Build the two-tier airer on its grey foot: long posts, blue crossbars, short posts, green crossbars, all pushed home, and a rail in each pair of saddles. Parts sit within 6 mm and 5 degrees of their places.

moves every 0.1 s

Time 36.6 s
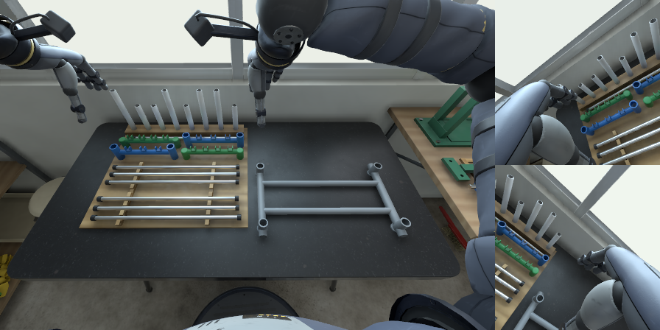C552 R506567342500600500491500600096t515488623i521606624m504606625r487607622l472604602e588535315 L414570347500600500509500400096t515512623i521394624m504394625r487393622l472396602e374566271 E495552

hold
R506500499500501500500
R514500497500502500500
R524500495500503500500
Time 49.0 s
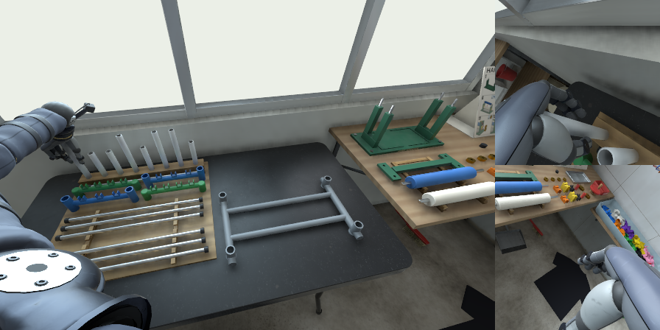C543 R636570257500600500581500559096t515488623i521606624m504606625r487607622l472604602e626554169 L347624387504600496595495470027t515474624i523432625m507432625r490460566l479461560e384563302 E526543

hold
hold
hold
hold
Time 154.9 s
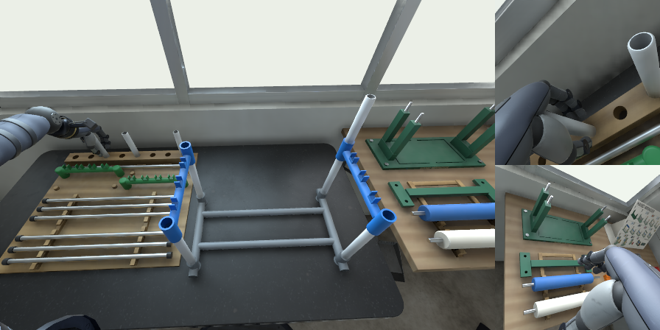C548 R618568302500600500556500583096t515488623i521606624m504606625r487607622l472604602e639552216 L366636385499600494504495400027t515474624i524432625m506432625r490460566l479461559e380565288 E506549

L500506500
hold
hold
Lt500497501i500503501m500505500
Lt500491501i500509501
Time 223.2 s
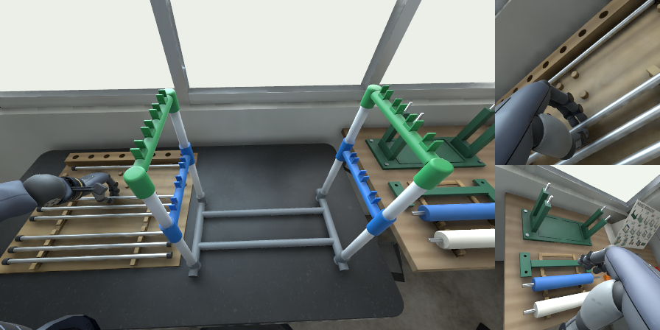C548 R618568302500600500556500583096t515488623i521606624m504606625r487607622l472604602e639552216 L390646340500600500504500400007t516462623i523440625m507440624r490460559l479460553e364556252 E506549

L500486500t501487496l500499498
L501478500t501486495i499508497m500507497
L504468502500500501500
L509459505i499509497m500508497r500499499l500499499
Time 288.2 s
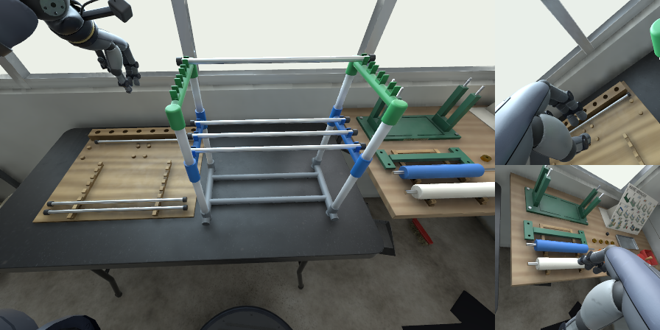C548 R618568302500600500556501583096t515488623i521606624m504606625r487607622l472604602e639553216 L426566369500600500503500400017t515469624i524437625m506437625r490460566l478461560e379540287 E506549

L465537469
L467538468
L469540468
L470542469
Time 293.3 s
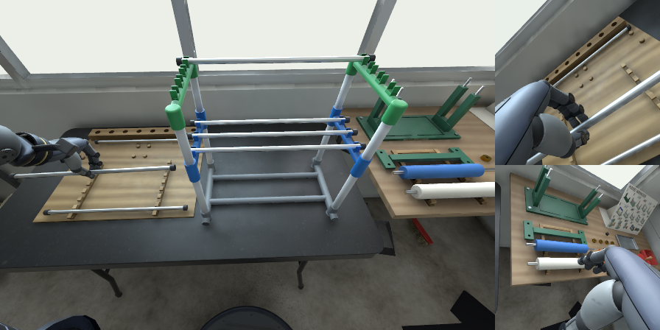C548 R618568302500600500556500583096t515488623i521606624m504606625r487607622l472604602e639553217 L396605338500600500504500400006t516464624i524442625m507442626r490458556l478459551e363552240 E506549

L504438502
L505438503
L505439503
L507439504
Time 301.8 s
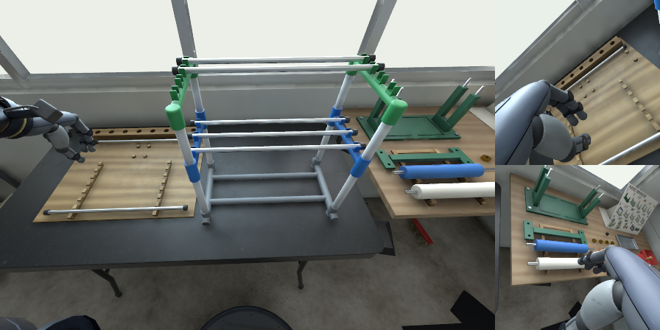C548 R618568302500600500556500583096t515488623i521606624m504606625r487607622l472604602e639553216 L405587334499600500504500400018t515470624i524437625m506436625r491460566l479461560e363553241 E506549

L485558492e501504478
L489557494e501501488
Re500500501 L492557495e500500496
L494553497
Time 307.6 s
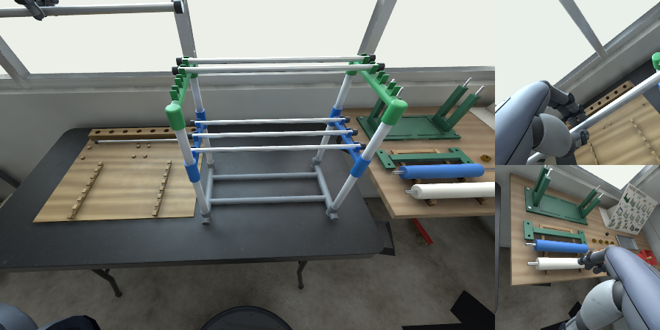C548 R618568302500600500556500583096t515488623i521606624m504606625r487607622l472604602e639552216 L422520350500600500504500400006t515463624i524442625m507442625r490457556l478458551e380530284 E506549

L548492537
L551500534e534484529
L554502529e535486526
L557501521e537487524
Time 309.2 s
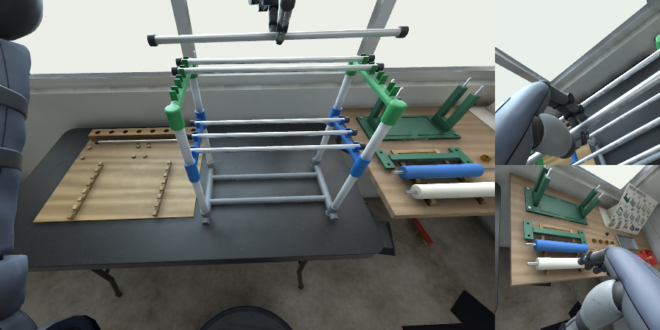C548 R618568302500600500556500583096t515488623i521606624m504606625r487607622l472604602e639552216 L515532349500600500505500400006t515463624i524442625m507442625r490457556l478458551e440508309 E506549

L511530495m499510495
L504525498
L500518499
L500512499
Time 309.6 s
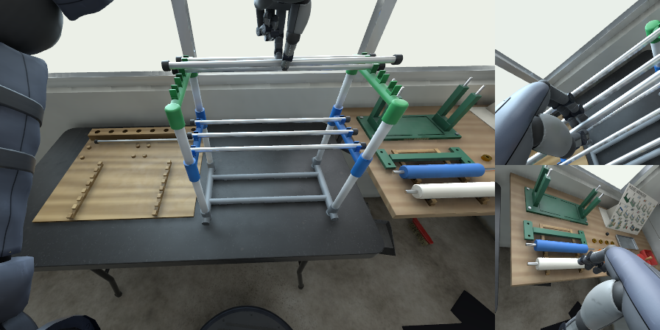C548 R618567302500600500556500583096t515488623i521606624m504606625r487607622l472604602e639552216 L517541348500600500505500400006t515463624i524442625m506442625r490457556l478458551e441512311 E506549

hold
hold
hold
hold
L499502500500502500500
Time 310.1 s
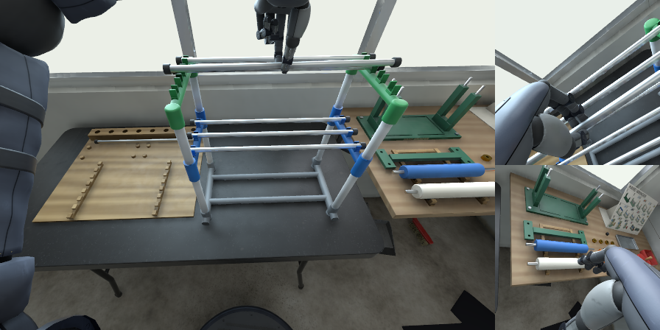C548 R618568302500600500556500583096t515488623i521606624m504606625r487607622l472604602e639552216 L517542348500600500504500400006t515463624i524442625m506442625r490457556l478458551e440513312 E506549

L498505500500503500500
L498507500
L499507500
L500508500
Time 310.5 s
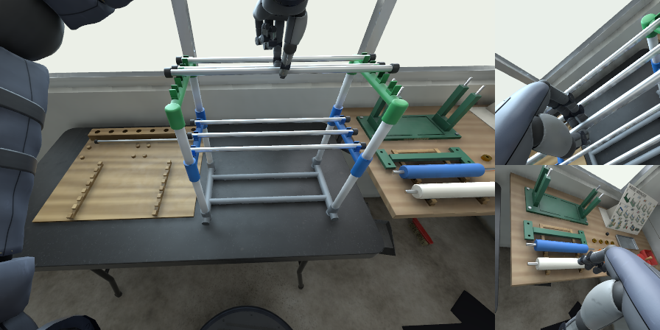C548 R618568302500600500556500583096t515488623i521606624m504606625r487607622l472604602e639552216 L517544348500600500502500400006t515464624i524442625m506442625r490457556l478458551e439514313 E506549

L500508500
L500507500
L500505500
hold
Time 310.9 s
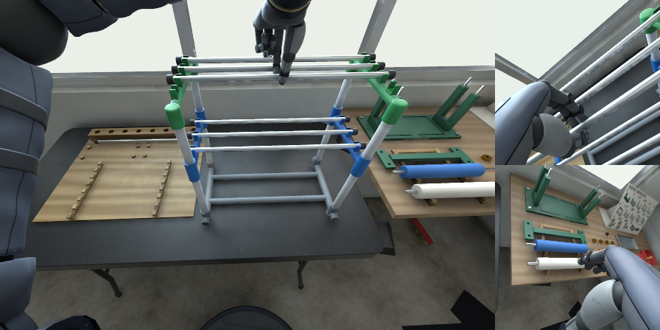C548 R618568302500600500556500583096t515488623i521606624m504606625r487607622l472604602e639552216 L517548348500600500502500400006t515464624i524442625m506442625r490457556l478458551e438516313 E506549

hold
hold
Lt500492498i499504499m500505498
Lt499500500i500501500m500501500
Lt500501500i500498500m500498500
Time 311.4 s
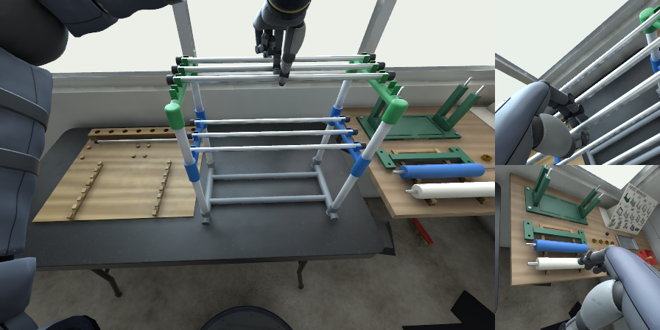C548 R618568302500600500556500583096t515488623i521606624m504606625r487607622l472604602e639552216 L517548348500600500502500400008t515465624i524441625m506442625r490457556l478458551e439516313 E506549

Lt500502500i500497500m500497500
Lt500502500i500496500m500497500
Lm500498500
Lt500502500i500499500m500498500r500501502l500501501
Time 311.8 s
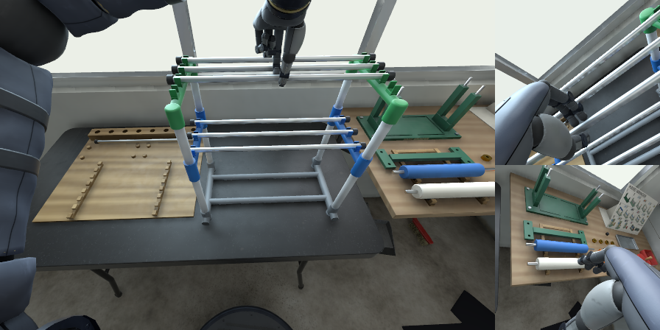C548 R618568302500600500556500583096t515488623i521606624m504606625r487607622l472604602e639552216 L517548348500600500502500400014t515467624i524437625m506439625r490457556l478458551e438516313 E506549

Lt500502500m500498500r500501504l500501504
L500499500l500501503
L500498500i500499500r500501506l501501505
L500497499t500501500
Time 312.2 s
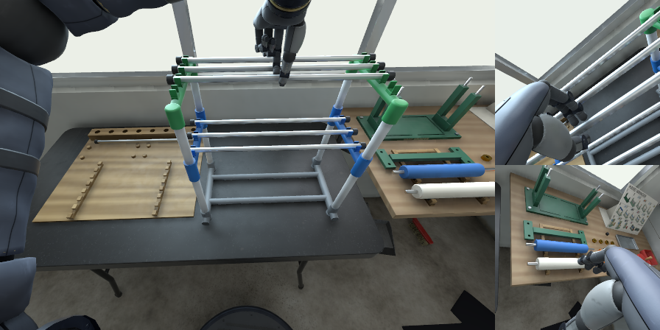C548 R618568302500600500556500583096t515488623i521606624m504606625r487607622l472604602e639552216 L517547348500600500502500400017t515469624i524437625m506437625r490459561l478460555e439516313 E506549

L500495499r500500503l500500503e500494498
L500489500r500500502l500500502
L499482500r500500502
L496475505r500501503l501500501
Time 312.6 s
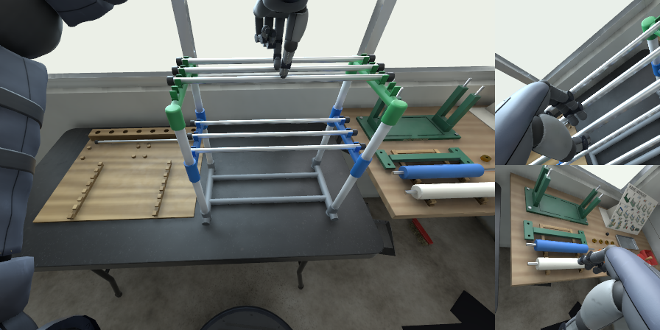C548 R618568302500600500556500583096t515488623i521606624m504606625r487607622l472604602e639552216 L517544348500600500502500400018t515469624i524437625m506437625r490459564l478460558e439514312 E506549

L491468512r500500501l501500501
L481473524499500500500r500501501
L471485538
L464499548499500500500l500501501e485508503
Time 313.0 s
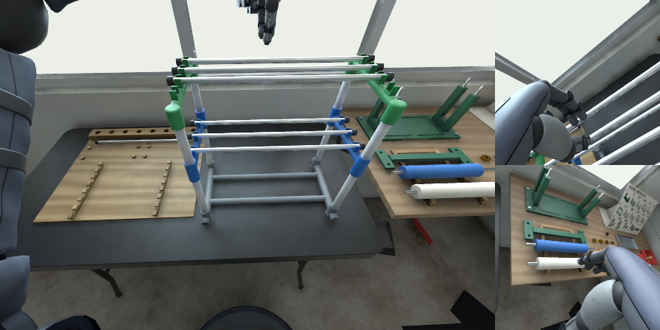C548 R618568302500600500556500583096t515488623i521606624m504606625r487607622l472604602e639552216 L507533361500600499502499400018t515469624i524437625m506437625r490460566l479460559e437512311 E506549

L462509550499499500500e484512504
L463516549e486515506
L464519547500500500500e487517506
L463522544e487518506
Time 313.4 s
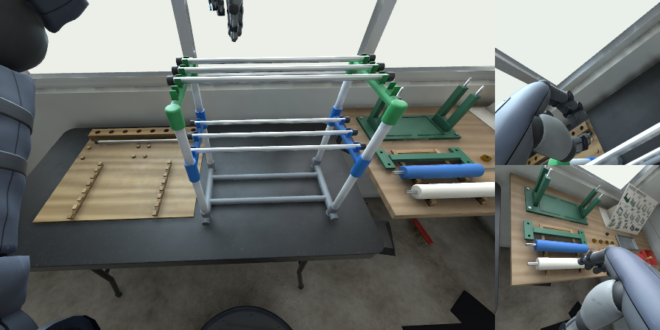C548 R618568302500600500556500583096t515488623i521606624m504606625r487607622l472604602e639552216 L493539380500600497502497400018t515469624i524437625m506437625r490460566l478461560e431518313 E506549

L461525541500500500500e487517505
L458528536499499500500e485519504
L456531531e483521504
L455533526e479521502
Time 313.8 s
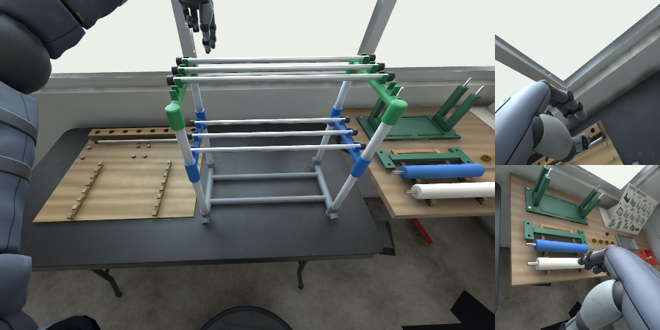C548 R618568302500600500556500583096t515488623i521606624m504606625r487607622l472604602e639552216 L472553397500600496503496400018t515469624i524437625m506437625r490460566l478461560e425526315 E506549

L454535521500500500500e476522500
L453536516499500500500e475522498
L452538511e473520496
L452539507499499500500
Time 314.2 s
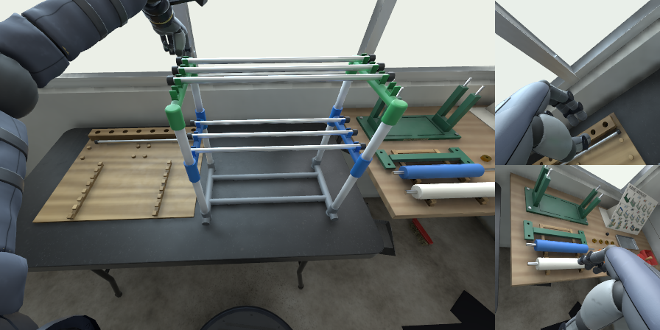C548 R618568302500600500556500583096t515488623i521606624m504606625r487607622l472604602e639552216 L452569404500600494503494400018t515469624i524437625m506437625r490460566l478461560e414536314 E506549

L453539503
L453540500
L454541497499500500500
L454542495
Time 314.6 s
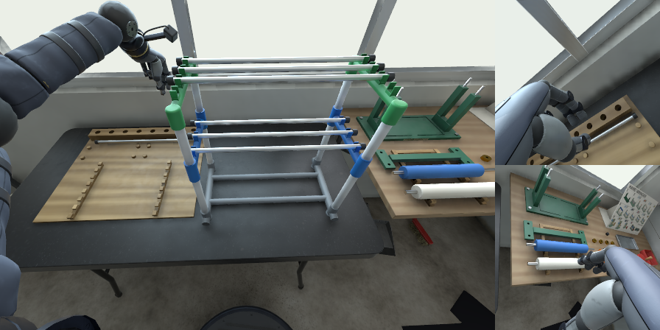C548 R618568302500600500556500583096t515488623i521606624m504606625r487607622l472604602e639552216 L431587403500600493504493400018t515469624i524437625m506437625r490460566l478461560e402546310 E506549

L455542495e476518485
L456543495499500500500e480515485
L458544495
L460546495499499500500
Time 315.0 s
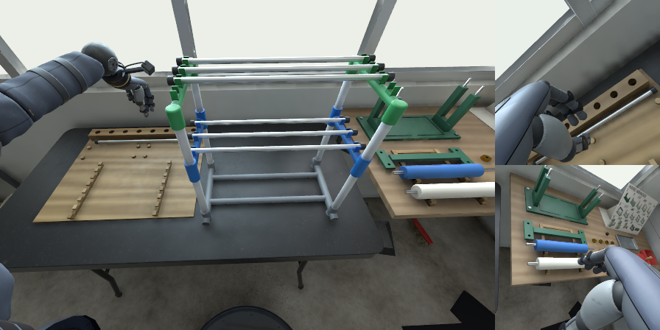C548 R618568302500600500556500583096t515488623i521606624m504606625r487607622l472604602e639552216 L412606401500600492504492400018t515469624i524437625m506437625r490460566l478461560e393553304 E506549

L463547496499499500500
L469545497
L475542497
L483537498499500500500
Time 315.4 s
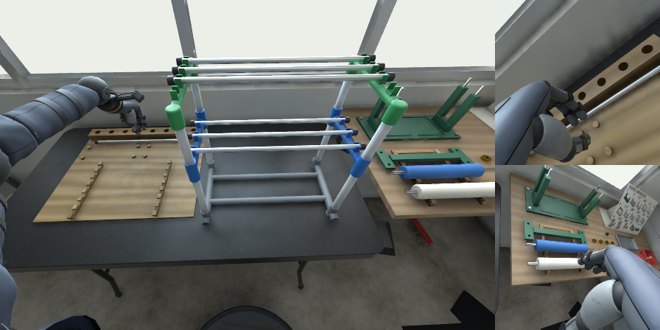C548 R618568302500600500556500583096t515488623i521606624m504606625r487607622l472604602e639552216 L399626399500600490504490401018t515469624i524437625m506437625r490460566l478461560e391562301 E506549

L490532499
L496526500
L499519499
L500511500
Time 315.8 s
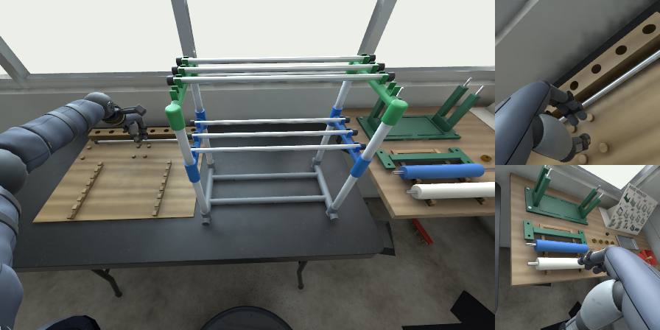C548 R618568302500600500556500583096t515488623i521606624m504606625r487607622l472604602e639552216 L398636399500599490504490401018t515469624i524437625m506437625r490460566l478461560e393568302 E506549

L500504500
Le500496501
L500500500
hold
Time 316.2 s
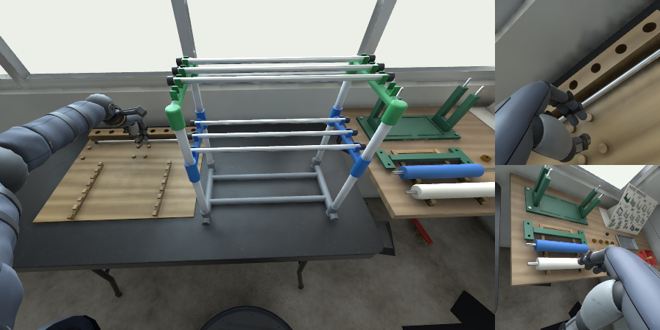C548 R618568302500600500556500583096t515488623i521606624m504606625r487607622l472604602e639552216 L397637399500600490504490401018t515469624i524437625m506437625r490460566l478461560e393568302 E506549

hold
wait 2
Lt515495500i501489502m500495502r500500501
Lt539478492i503460498m500472505r500499517l501501504
Lt549460477i503441487m500442499r496473548l497492529
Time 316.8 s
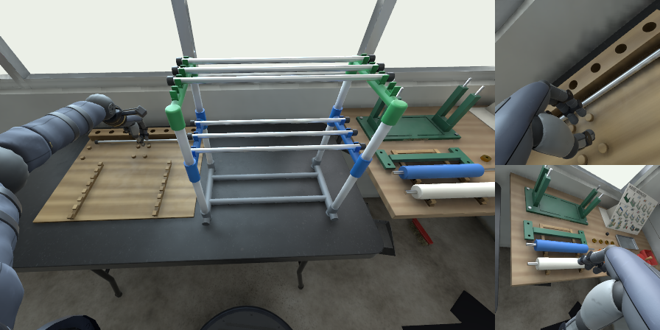C548 R618568302500600500556500583096t515488623i521606624m504606625r487607622l472604602e639552216 L397637399500599490504490401020t523467625i525430626m506434627r490460567l478461560e393568302 E506549

Lt536446462i501436472m498429485r493421546l488457544
Lt505445456i499462479m498440474r493402517l478424525
Lt491463470i499482487r496424488l482426498
Lt493485487i500494494m499491492l493464490
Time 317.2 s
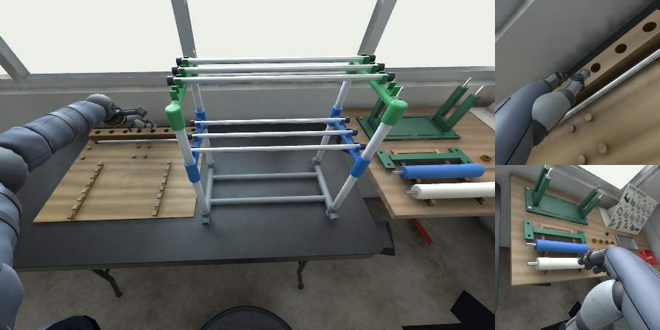C548 R618568302500600500556500583096t515488623i521606624m504606625r487607622l472604602e639552216 L397637399500599490504490401030t563402578i526362603m505352608r483368609l460394598e393568302 E506549

Lt498500501i501500500m500509507r500491492l500490493
Lt497509510i502510508m500549521r502522513l502507505
Lt488514516i502523517m500595500r505577512l507540512
Lt478518515i502521515m501595453r507601474l516573490
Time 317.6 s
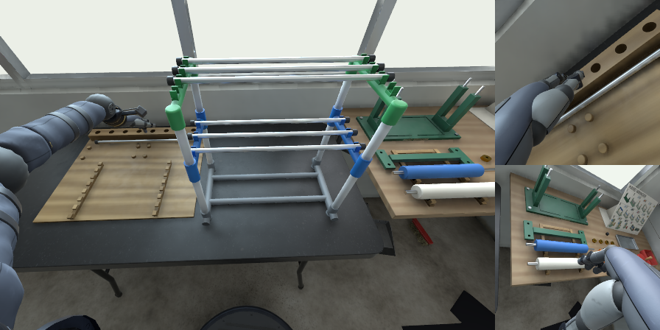C548 R618568302500600500556500583096t515488623i521606624m504606625r487607622l472604602e639552216 L397637399500599490504490401015t558404583i527366606m505381624r484372612l460389595e393568302 E506549

Lt476513508i501519512m501558438r506574441l516568461
Lt485508503l516535454
Lt493502499i500507503l506505471
Lt499503502m500500496l501500489
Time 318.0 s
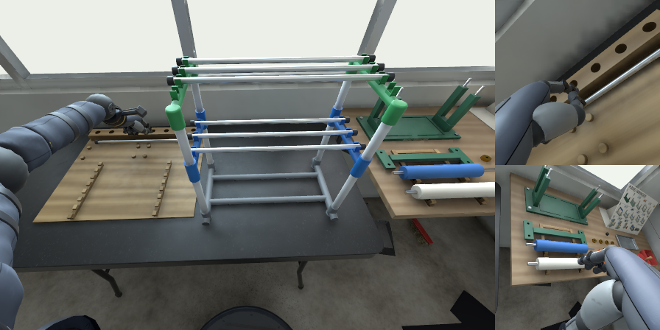C548 R618568302500600500556500583096t515488623i521606624m504606625r487607622l472604602e639552216 L397637399500599490504490401000t534419594i529388621m505460566r490463562l478463562e393568302 E506549

L500501500t500503501i500501500r500500498l500500495
L499507501
L498513501t500501500
L498515501
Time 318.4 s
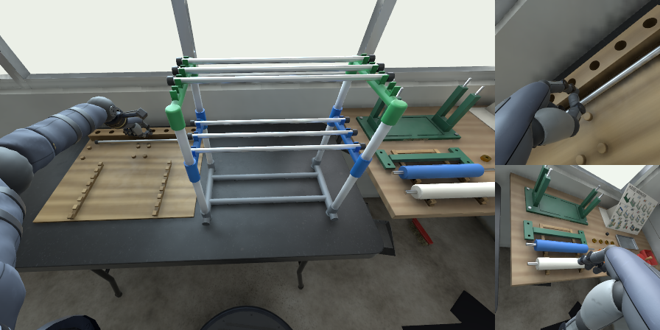C548 R618568302500600500556500583096t515488623i521606624m504606625r487607622l472604602e639552216 L397640399500599490504490401000t533422595i529390621m505460564r490462559l478463555e394569303 E506549

L500514501
L500512500t499500500
L500510500
L500509499
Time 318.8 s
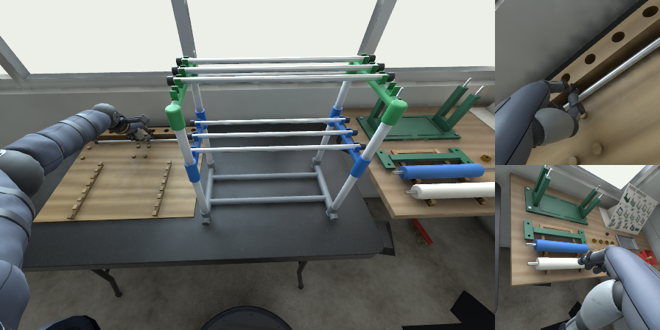C548 R618568302500600500556500583096t515488623i521606624m504606625r487607622l472604602e639552216 L397645399500599490504490401000t533422595i529390621m505460564r490462559l478463555e397572304 E506549

L501508497
L500505495
L500503493
L500502493
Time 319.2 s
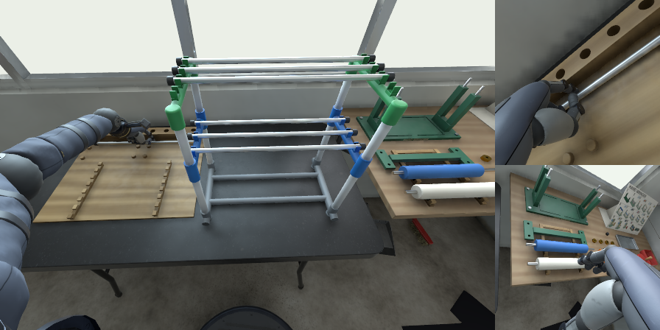C548 R618568302500600500556500583096t515488623i521606624m504606625r487607622l472604602e639552216 L397648398500599490504490401000t532422595i529390621m505460564r490462559l478463555e395573302 E506549

L500501494
L500499496
L500497498
L500495499i500503501
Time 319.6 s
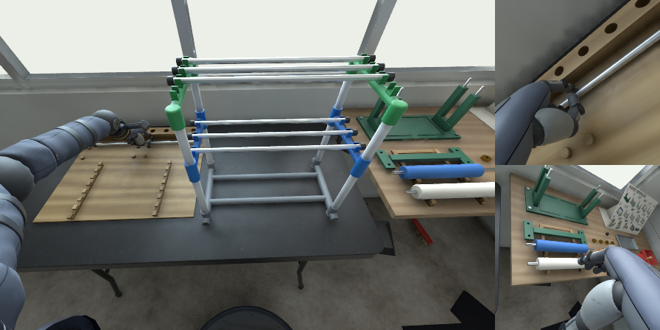C548 R618568302500600500556500583096t515488623i521606624m504606625r487607622l472604602e639552216 L397648396500599490504490401000t532422595i529388621m505460564r490462559l478463555e393573301 E506549

L500495498
L500495497i500504501
L500496497
L500496496i499505502
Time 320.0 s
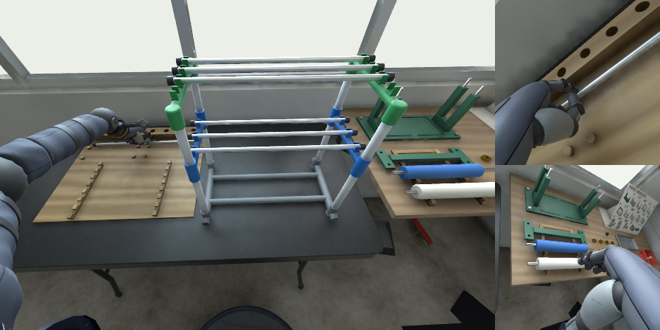C548 R618568302500600500556500583096t515488623i521606624m504606625r487607622l472604602e639552216 L397645395500600490504490401000t532422595i529389620m505460564r490462559l478463555e391571300 E506549

L500497495
L500498494
L500499494
L500500494
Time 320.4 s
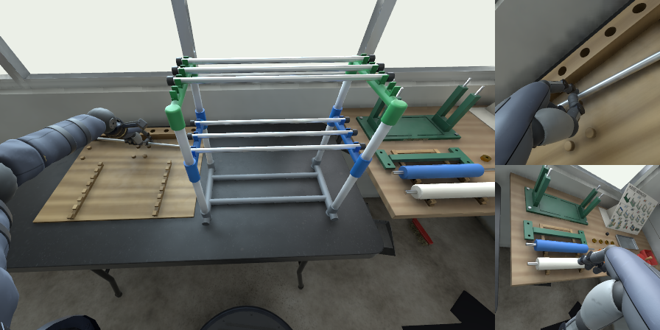C548 R618568302500600500556500583096t515488623i521606624m504606625r487607622l472604602e639552216 L397644393500600490504490401000t532422595i529390621m505460564r490462559l478463555e389570298 E506549

L500499495i500503501
L500496497i500501500
L500491500i500498499
L500487504
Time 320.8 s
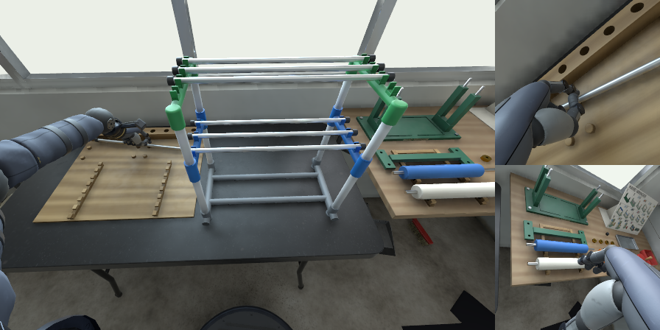C548 R618568302500600500556500583096t515488623i521606624m504606625r487607622l472604602e639552216 L397642392500599490504490401000t532422595i528392622m505460564r490462559l478463555e387569296 E506549

L500485508
L500487511
L500490512
L500495508
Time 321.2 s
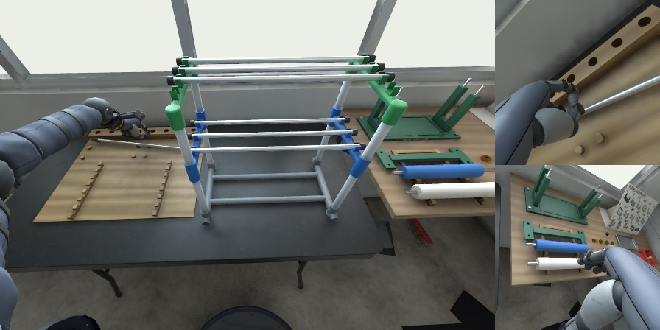C548 R618568302500600500556500583096t515488623i521606624m504606625r487607622l472604602e639552216 L397637395500599490504490401000t532422595i528391621m505460564r490462559l478463555e390568299 E506549

hold
hold
hold
Lt500502502
Lt499516516i499501501m500501512
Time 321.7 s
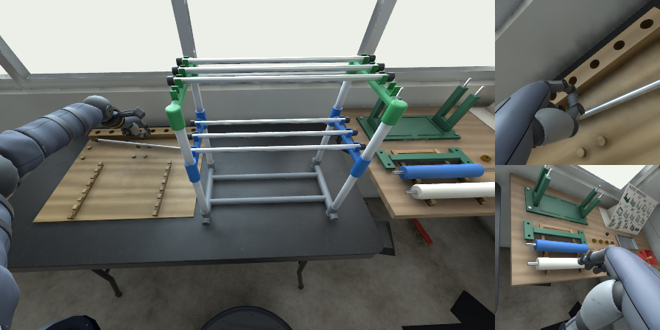C548 R618568302500600500556500583096t515488623i521606624m504606625r487607622l472604602e639552216 L397637397500599490504490401000t532422595i528391621m505460564r490462559l478463555e391568300 E506549

Lt494543529i497502502m500490540r500500502l501499501
Lt489569528i496504503m500459557r500499503l501500501
Lt486570515m501436547r500498506l501499504
Lt487553500i498502501m501443522
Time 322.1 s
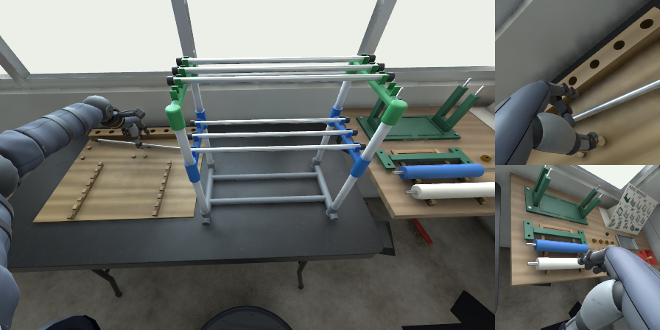C548 R618568302500600500556500583096t515488623i521606624m504606625r487607622l472604602e639552216 L397637397500599490504490401041t525472626i525393623m505440615r490462561l479462556e390568300 E506549

Lm501470503
Lm500489499
Lt499504499r500499501l500499501
hold
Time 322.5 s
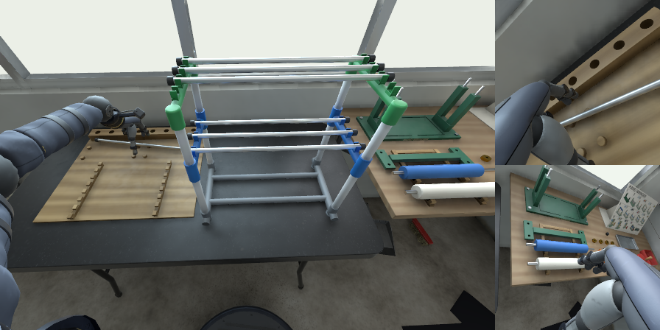C548 R618568302500600500556500583096t515488623i521606624m504606625r487607622l472604602e639552216 L397637397500599490504490401096t515511623i524394624m506395625r490460565l479462559e390568300 E506549

Lm500499500
hold
hold
L500495500501501500500t500492501i500513501m500509500
L500491500501502500500t500488501i500516501m500512500
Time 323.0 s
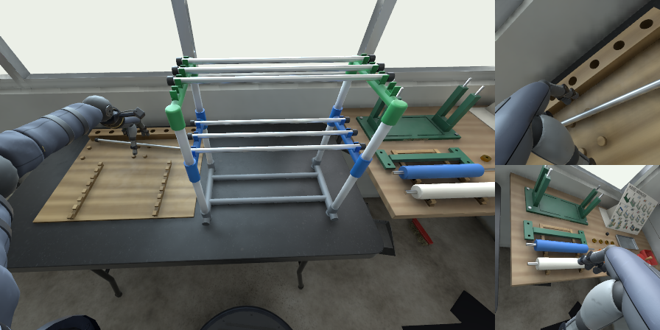C548 R618568302500600500556500583096t515488623i521606624m504606625r487607622l472604602e639552216 L397637396500599490504490401096t515512623i524394624m506394625r490460566l479461560e390568299 E506549

L500489501502503500500t500488501i500514501m500512500e496493498
L500490501502503500500t500487500i500512500m500512500
L499491502501503500500t500487500i500513500m500512500
L500492504501503500500t500487500i500511500m500512500
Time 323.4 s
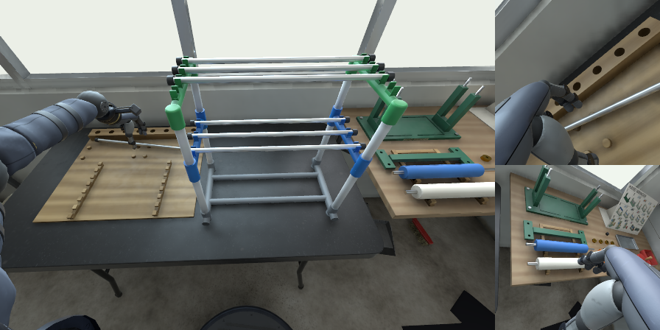C548 R618568302500600500556500583096t515488623i521606624m504606625r487607622l472604602e639552216 L397632397500600493499493400064t515494624i524417625m506412625r490460566l479461560e389565299 E506549

L500494507502502500500t500488500i500512500m500512500
L499496509502502500500t500489500i500512500m500512500
L499498509502503500500t500490500i500512500m500512500
L500499509501503500500t500491500i500505500m500512500
